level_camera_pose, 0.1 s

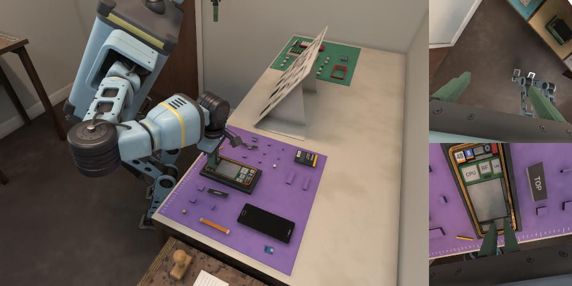R -3 650 620, 0 100 0, -45 0 -89, 13. L 6 480 1451, 0 100 0, 1 0 -100, 110. Base. Camera 689, 0 68 74, 100 0 0
R499662405500600500455500411013 L501620613500600500501500400110 B500500500

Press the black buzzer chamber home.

R500663407 L502620613
